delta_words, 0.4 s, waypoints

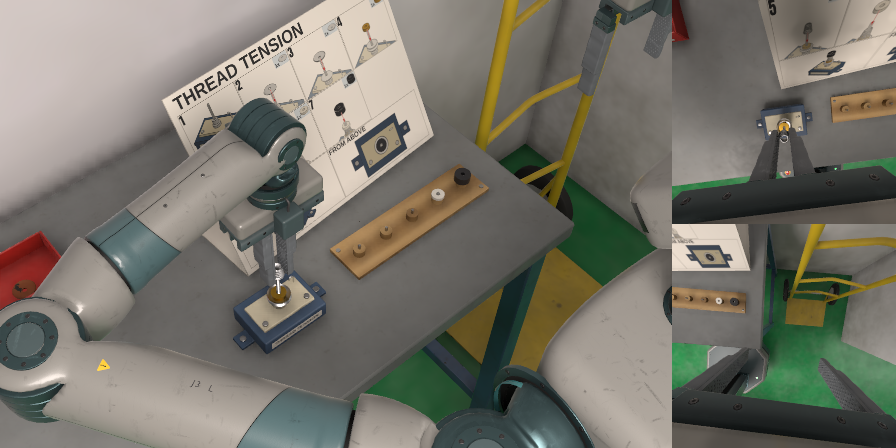R 421 857 963, 0 100 0, 81 0 59, 128. L -72 977 684, 0 100 0, 77 0 64, 19. Base. Camera 1097, 1 79 62, 100 -1 0

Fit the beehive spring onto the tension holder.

R right 0 tipaway 0 L down 7 tipaway 0 close 19 B500500500
